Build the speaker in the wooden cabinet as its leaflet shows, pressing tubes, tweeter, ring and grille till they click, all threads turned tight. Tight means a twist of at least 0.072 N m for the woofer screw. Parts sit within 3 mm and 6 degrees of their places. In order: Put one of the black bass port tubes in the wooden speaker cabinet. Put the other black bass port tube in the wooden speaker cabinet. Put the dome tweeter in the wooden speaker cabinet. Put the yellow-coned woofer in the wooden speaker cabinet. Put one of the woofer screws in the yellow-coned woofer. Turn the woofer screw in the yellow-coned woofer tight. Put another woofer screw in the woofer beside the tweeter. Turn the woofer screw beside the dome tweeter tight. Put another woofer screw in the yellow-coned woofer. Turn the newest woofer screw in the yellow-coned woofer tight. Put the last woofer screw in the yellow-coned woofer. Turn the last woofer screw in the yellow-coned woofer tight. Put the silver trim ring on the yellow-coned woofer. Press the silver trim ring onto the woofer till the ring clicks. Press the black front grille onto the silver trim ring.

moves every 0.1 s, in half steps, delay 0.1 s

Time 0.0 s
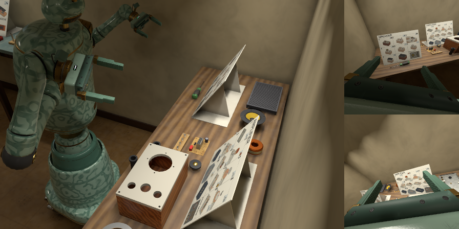C538 R463607422597524497490531405110e384659405 L475662647579528445438530427110e374686666

hold
R512514505498498506500 L501490490499498510500
R529536514495494514500 L503476476501496524500
R547560521493490524500 L506464456502492538500
R557578525490488530496 L507454438501488548500
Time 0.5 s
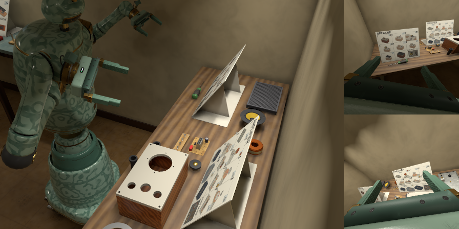C538 R469614425594534500491527404110e385657405 L476657642574541447436520425110e377676672

R557590525488488531500 L508456422503484552500
R551594525488488531500 L507466410505480550500
R543598526488486531500 L503476404508474546500
R535604524488486531500 L497490398508470542500
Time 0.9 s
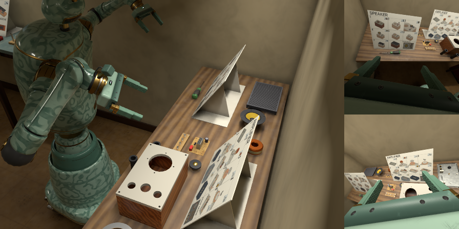C538 R481635431583556505495516401106e387652404 L478650623560569460445499417110e390642680

R525606521488486529500 L490504395508470536500
R517608521490488530496 L484516395510470531500
R509610521490488532500 L477526397511470525500e574366430
R501610516490486532500 L471534400511470521500e579388416
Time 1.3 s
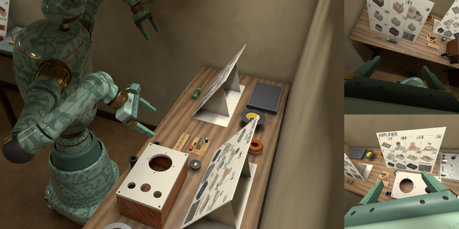C538 R485659435567574506501507400102e389649403 L475653600548585480467496406110e406606669

R491610514490486532500 L469538412509474517500
R483608511492488530500 L468534428507480510500
R479598509493490528500 L476524455504486506500
R478580507493490524497 L489510481
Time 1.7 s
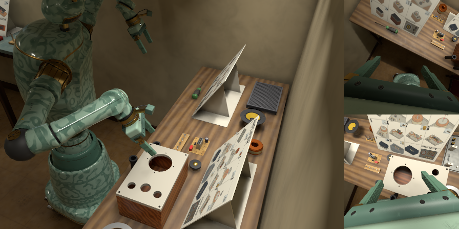C538 R483683437548588506510501400102e392646403 L469660585542590494484501401110e418591652

R484550505495494514500
R492518504498498506500
R496502502500500502497
hold
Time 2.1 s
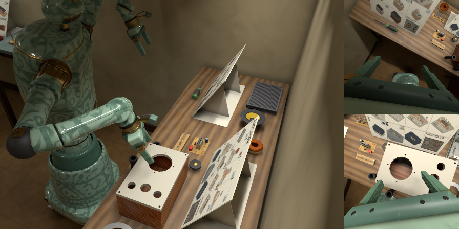C538 R480690438541591505513500401102e393645403 L469660585542591493484500401110e419591652

hold
R500498500
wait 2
B500501499
B502506494
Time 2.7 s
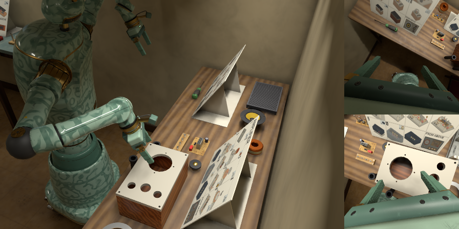C538 R480690438541591505512500401099e393645403 L469660585542591493484500401110e419591653

B507516485
B511526475
B515535465
B519543457
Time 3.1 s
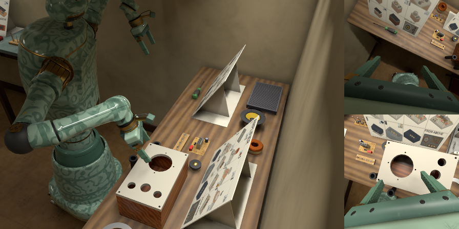C538 R477690441542591502505500400099e387645413 L476660588541590490477500403110e431591659

B522550451
B525555446
B527558442
B527559441
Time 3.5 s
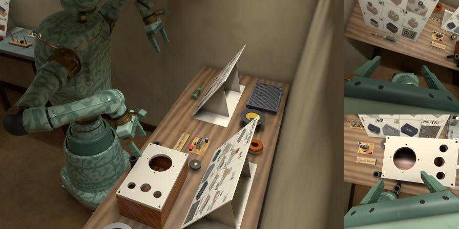C538 R470690448541591495489500401099e377645434 L493660593539590483461500408110e461591670

B527558442
B526556445
B523552449
B520546455
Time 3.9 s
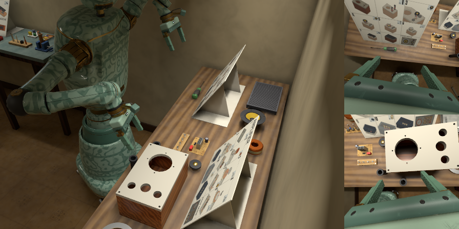C538 R465690456540591488472500404099e370645458 L512660595536591477446499416110e493591677

B517538462
B512529471
B508520481
B504510491
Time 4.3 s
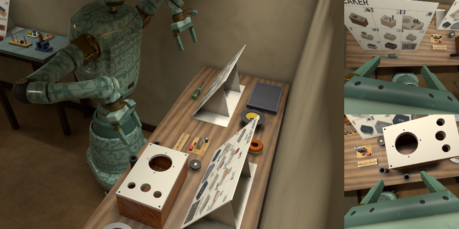C538 R462690460539591485463500407099e368645472 L522660595533591474439499421110e511591678

hold
hold
hold
hold
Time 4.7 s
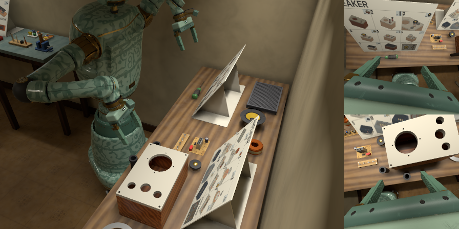C538 R462690460539591485463500407099e368645472 L522660595533591474438500421110e512591678

hold
hold
R496522496500502500500
R497546490
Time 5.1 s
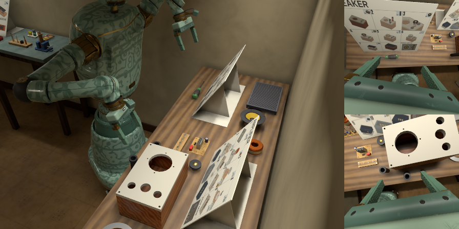C538 R462692460538591484462500407099e368646472 L522660595533590474438500421110e511591678

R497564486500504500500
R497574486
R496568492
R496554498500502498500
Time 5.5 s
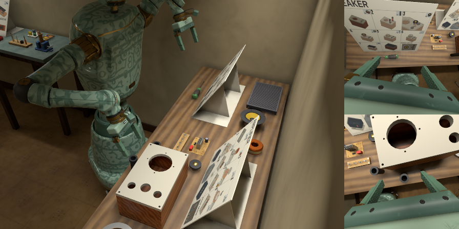C538 R461707457538591484461500408099e369646472 L522660595533591474439500421110e511591678

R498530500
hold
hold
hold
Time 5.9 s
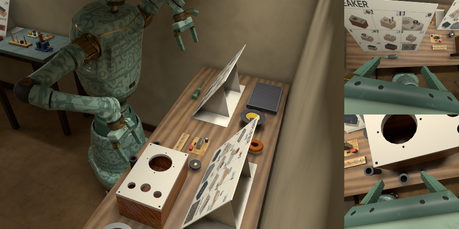C538 R461711457538591483460500408099e369646472 L522660595533590474439500421110e511591678

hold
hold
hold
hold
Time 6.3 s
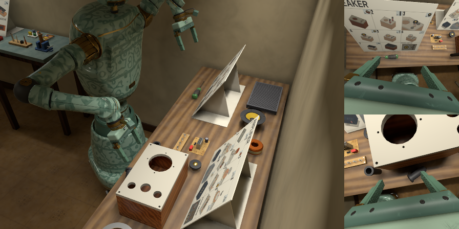C538 R461711457538591483460500408099e369646472 L522660595533591474439500421110e511591678

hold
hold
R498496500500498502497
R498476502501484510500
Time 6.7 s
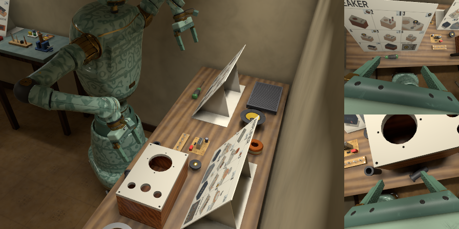C538 R461711457538591484461500408097e369646472 L522660595533591474438500421110e511591678

R498454504503466520492
R494444506504450528500
R492440508506440536493
R492438506504436540500
